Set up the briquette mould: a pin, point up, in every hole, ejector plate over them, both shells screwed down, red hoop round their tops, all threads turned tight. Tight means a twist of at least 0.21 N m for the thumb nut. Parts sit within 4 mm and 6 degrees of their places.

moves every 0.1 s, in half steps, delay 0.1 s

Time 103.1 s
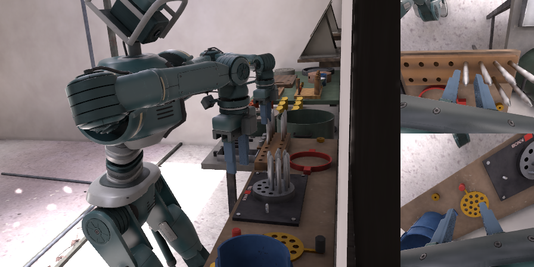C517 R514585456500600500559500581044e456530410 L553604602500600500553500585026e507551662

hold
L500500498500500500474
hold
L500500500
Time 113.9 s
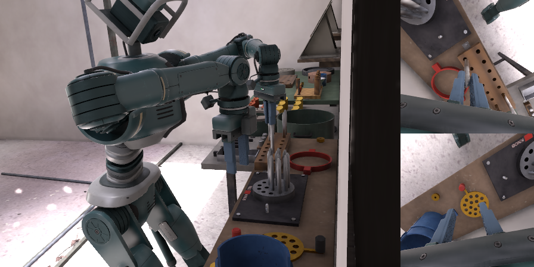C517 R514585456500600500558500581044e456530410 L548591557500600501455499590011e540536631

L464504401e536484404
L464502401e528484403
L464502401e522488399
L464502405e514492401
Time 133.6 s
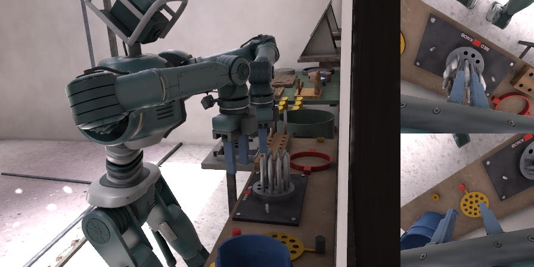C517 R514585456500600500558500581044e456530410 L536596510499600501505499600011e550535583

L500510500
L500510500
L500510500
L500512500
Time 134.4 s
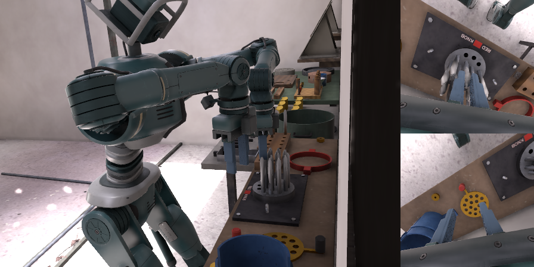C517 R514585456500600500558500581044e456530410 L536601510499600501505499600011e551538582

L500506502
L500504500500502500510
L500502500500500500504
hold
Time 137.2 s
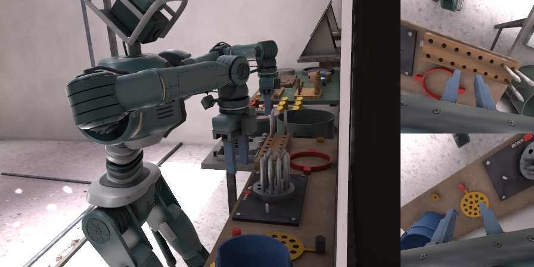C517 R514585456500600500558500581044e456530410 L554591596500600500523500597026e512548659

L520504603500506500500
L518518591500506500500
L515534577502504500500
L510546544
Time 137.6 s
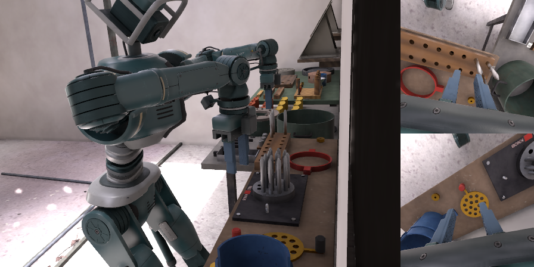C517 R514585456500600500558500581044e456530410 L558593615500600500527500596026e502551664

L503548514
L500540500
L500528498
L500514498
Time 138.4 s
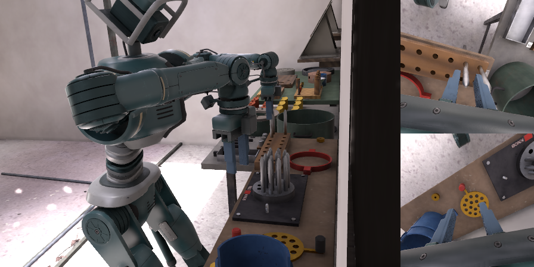C517 R514585456500600500558500581044e456530410 L559604621500600501527499596022e499552665

hold
hold
hold
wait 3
L500484500
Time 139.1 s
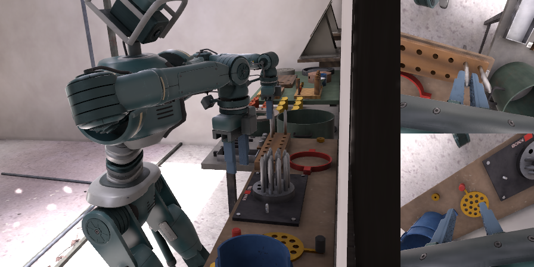C517 R514585456500600500558500581044e456530410 L559604621500600500527500596011e499552665

L500466500
L500450500
L502442494
L498450464
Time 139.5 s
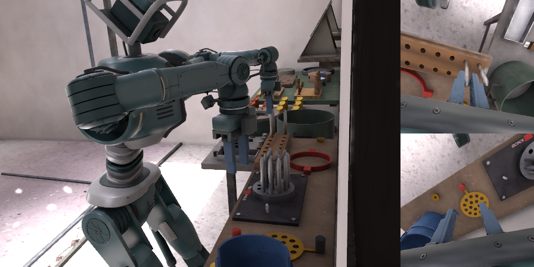C517 R514585456500600500558500581044e456530410 L559598621500600500527500596011e499552665

L495466430
L494484408500502500500
L494498398e563478467
L494504394498502500500e566476461
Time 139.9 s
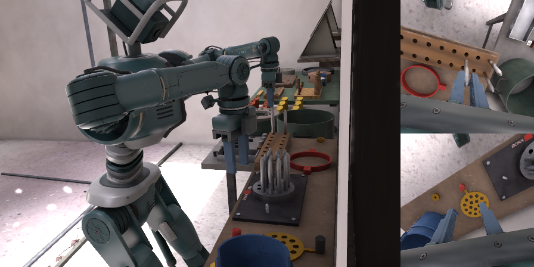C517 R514585456500600500559500581044e456530410 L558590605500600501528499596011e512548659

L494504396e568472453
L490502396e570476445
L488502394498502500500e568476441
L482504399e563482437
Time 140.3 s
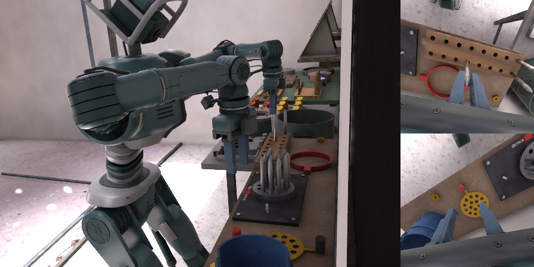C517 R514585456500600500559500581044e456530410 L556590582500600501529499596011e527543647

L476504399e561484431
L470504399498502500500e557484426
L468502401e551484422
L464502403e547484416
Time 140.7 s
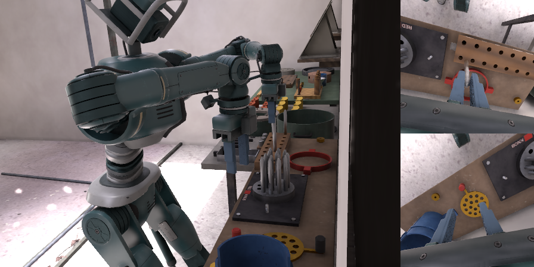C517 R514585456500600500558500581044e456530410 L550591559499600501530499595011e540539630

L462504404e542486410
L462504404498502500500e536490406
L462504404e528488403
L462502404
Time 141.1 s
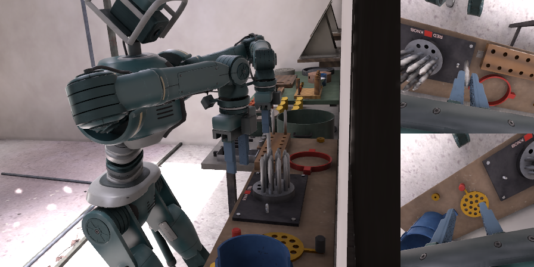C517 R514585456500600500558500581044e456530410 L543592540499600501530499595011e547537615

L462502406500502500500
L464508407
L468512411
L477510433
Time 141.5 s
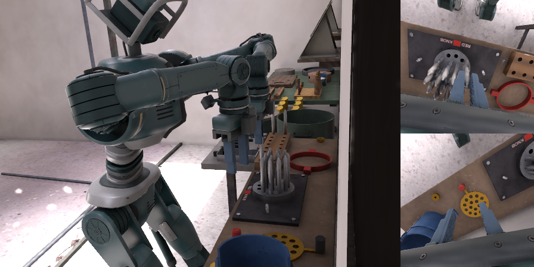C517 R514585456500600500558500581044e456530410 L534594517499600502531499595011e551536587

L486506459
L493502482
hold
hold
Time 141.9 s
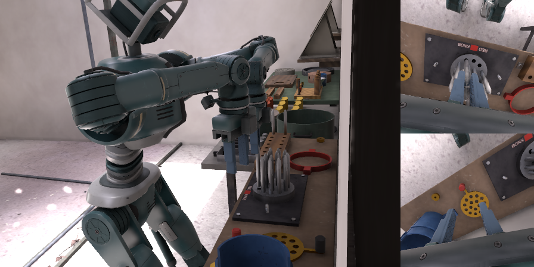C517 R514585456500600500558500581044e456530410 L531595509499600501531499595011e550536581

hold
hold
L500502502
L500504502
L500506502
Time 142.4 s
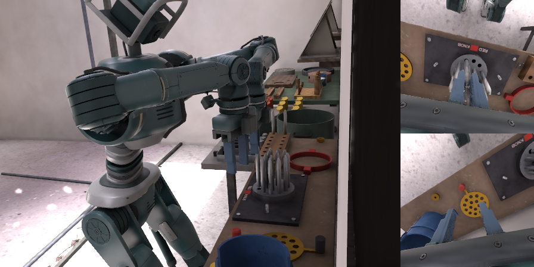C517 R514585456500600500558500581044e456530410 L531596509499600501531499595011e550536581

L500508500
L500510500
L500510500
L500512500
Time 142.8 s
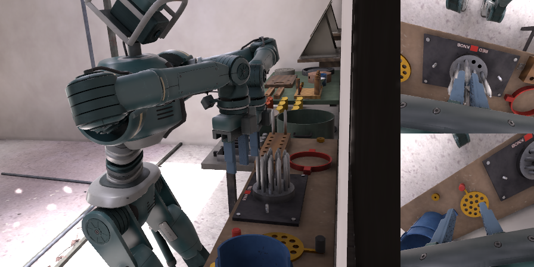C517 R514585456500600500559500581044e456530410 L531597509499600501531499595011e550537581

L500512502500500500500
L500512500
L500510500
L500510500
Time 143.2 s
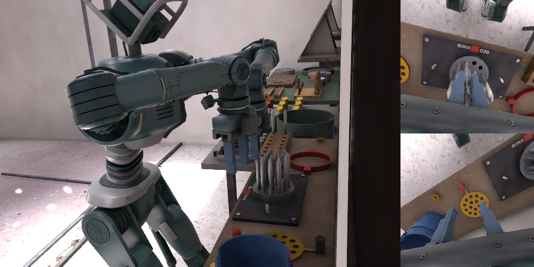C517 R514585456500600500558500581044e456530410 L531600509499600500531500595011e551539581

L500510500
L500510500
L500506500502500500510
L500504500500500500504
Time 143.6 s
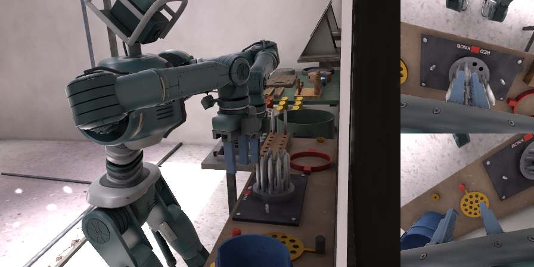C517 R514585456500600500558500581044e456530410 L531602509499600501531499595015e551540581

hold
hold
hold
hold
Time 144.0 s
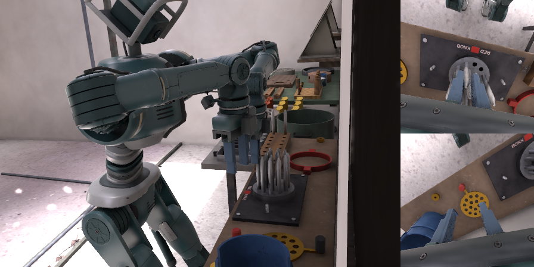C517 R514585456500600500558500581044e456530410 L531603509499600500531500595015e551540581

L500486500
L500468500e496476500
L500452500
L502448508500500500511
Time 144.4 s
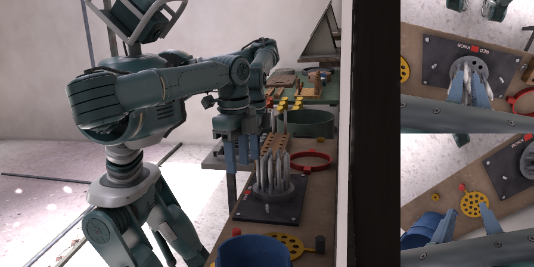C517 R514585456500600500558500581044e456530410 L531596509499600500531500595015e550536581

L516460537500498500500
L527476571500494500500
L532490593502492500500
L534498597502490500500
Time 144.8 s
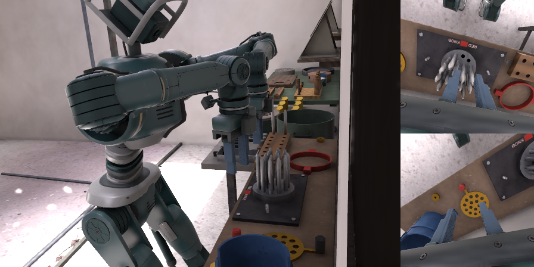C517 R514585456500600500558500581044e456530410 L535590520500600500529500596026e550534591

L536500599500490500500
L536502599500490500500e476506605
L536502601502490500500
L536500599502490500500
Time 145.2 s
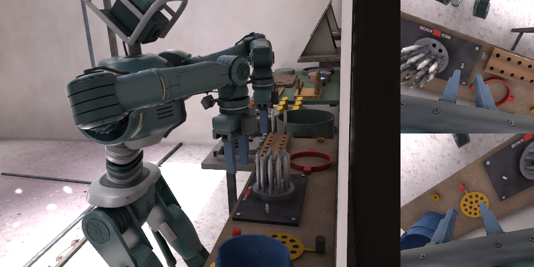C517 R514585456500600500558500581044e456530410 L544590545500600500520500598026e545536620

L536500599502490500500
L536502601502490500500
L536502599502490500500
L536500599502490500500
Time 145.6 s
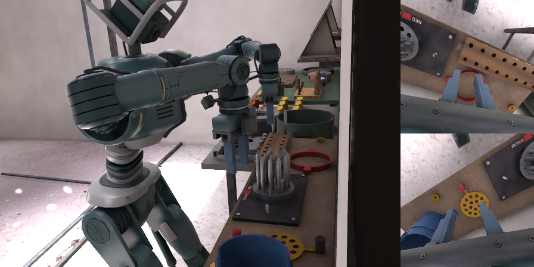C517 R514585456500600500558500581044e456530410 L551591564500600500514500599026e538540635

L536500599502490500500e443512564
L536502599502490500500
L536500599502490500500
L534500599502490500500
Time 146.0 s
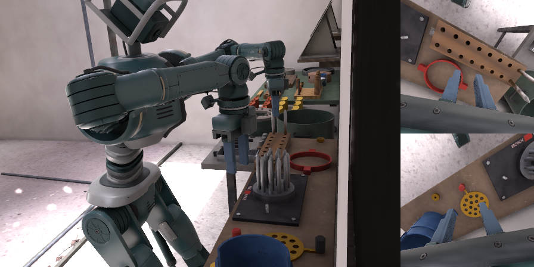C517 R514585456500600500558500581044e456530410 L560591589499600500505500600026e522545652

L534500599500490500500
L536502599500490500500
L536502599502490500500
L534504597502490500500
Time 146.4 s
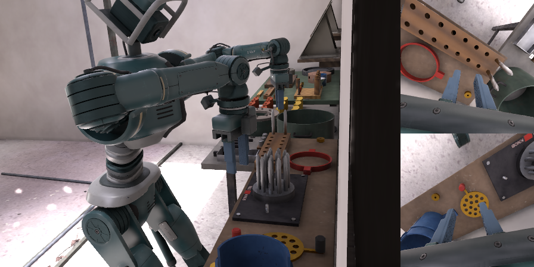C517 R514585456500600500558500581044e456530410 L568591611499600500498500600026e512548659

L532518587502492500500
L527534573502494500500
L516546543
L505548514
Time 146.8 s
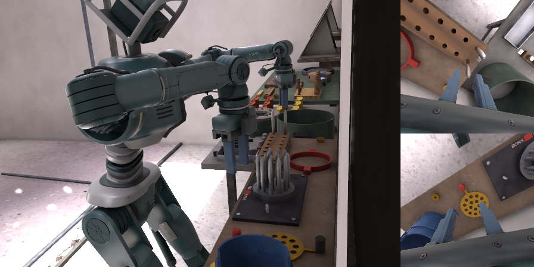C517 R514585456500600500558500581044e456530410 L573598626499600500493500600026e508550661

L500538500
L498526498
L498514498
hold
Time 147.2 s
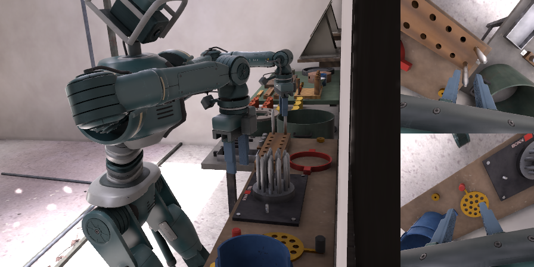C517 R514585456500600500559500581044e456530410 L573604626499600501493499600026e508551661

hold
L500500500500500500474
hold
hold
hold
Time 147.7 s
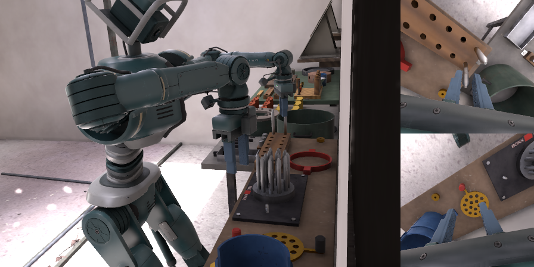C517 R514585456500600500558500581044e456530410 L573604626499600501493499600015e508551661

hold
hold
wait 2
L500484500
L502466500
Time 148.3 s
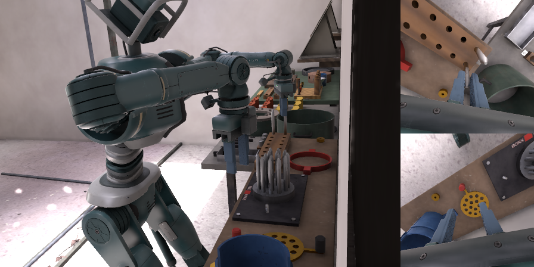C517 R514585456500600500558500581044e456530410 L573603626499600500493500600011e508551661

L502450500
L498442494
L489450466
L479466435
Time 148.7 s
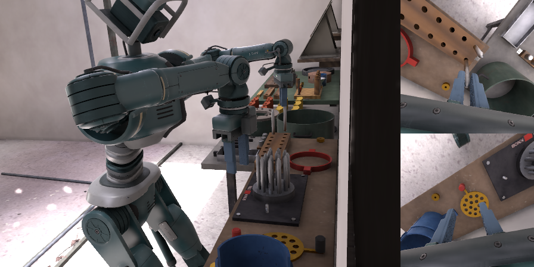C517 R514585456500600500558500581044e456530410 L573593625499600501493499600011e509550661

L472484415
L468496407498500500500e525486485
L466504403e529484481
L466504403e537486476
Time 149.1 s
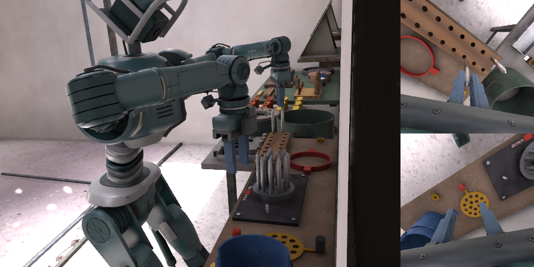C517 R514585456500600500558500581044e456530410 L565590603499600501493499600011e515547657

L468502403e543484470
L468502403
L466504403498500498500
L466504403
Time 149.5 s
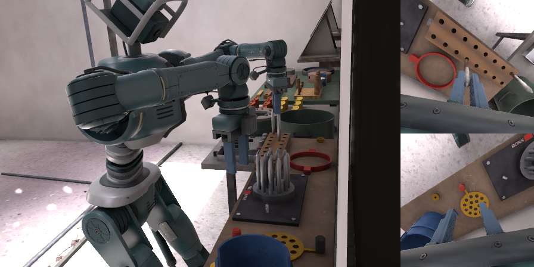C517 R514585456500600500558500581044e456530410 L559591584499600501493499600011e523544651

L466504403
L468502401e555478434
L466504403e553478426
L466502405e549482422
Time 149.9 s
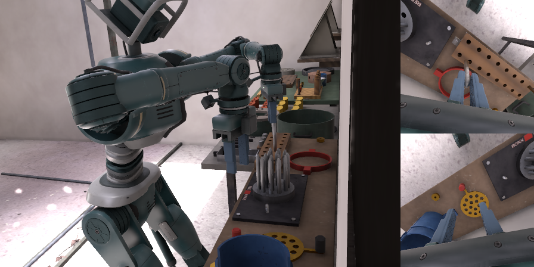C517 R514585456500600500558500581044e456530410 L551592563500600501493499600011e536540638

L466502403e545484418
L468504401e540486410
L468504403498500500500e534490406
L466504405e526490407
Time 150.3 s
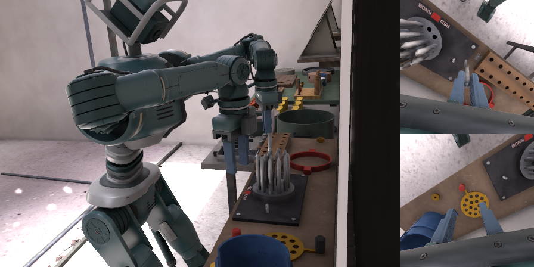C517 R514585456500600500558500581044e456530410 L544593542500600501493499600011e546537618

L468508407
L470510415
L479508437
L486506461
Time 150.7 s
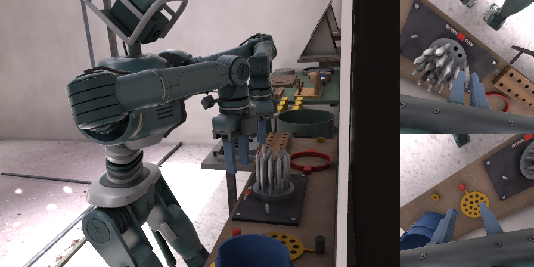C517 R514585456500600500558500581044e456530410 L537594522500600501493499600011e550535597

L493504482
hold
hold
hold
L500500500
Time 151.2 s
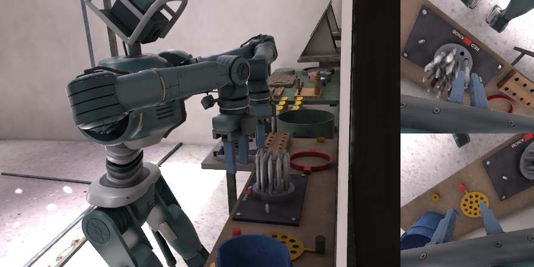C517 R514585456500600500558500581044e456530410 L536595519500600500492500600011e551536592

L500502500
L500506500
L500510500
L500510500
L500510500
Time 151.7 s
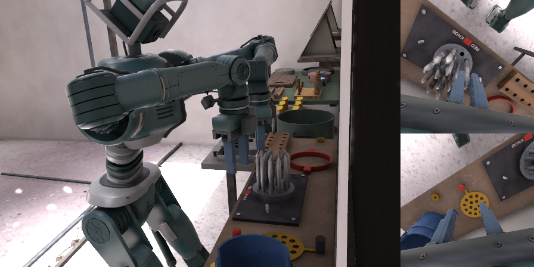C517 R514585456500600500558500581044e456530410 L536597519500600501492499600011e551537591

L498510500
L500512500
L500510500
L500510500
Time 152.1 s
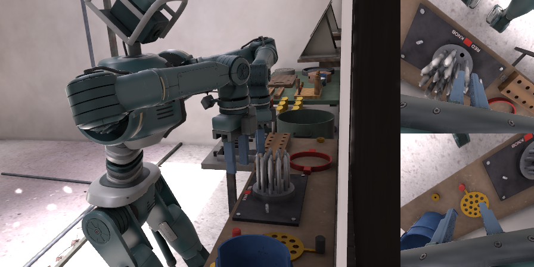C517 R514585456500600500558500581044e456530410 L536599518500600500492500600011e551538591

L500510500
L500510502
L500508502
L500508500500500500510
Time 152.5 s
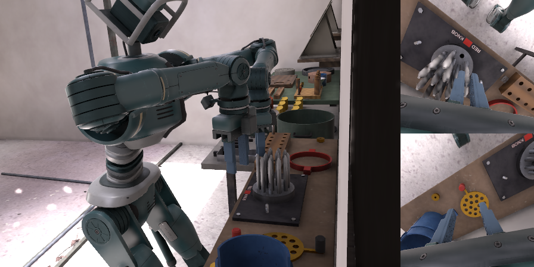C517 R514585456500600500559500581044e456530410 L536602518500600500493500600011e551539591

L500504500500500500504
hold
hold
L500500500
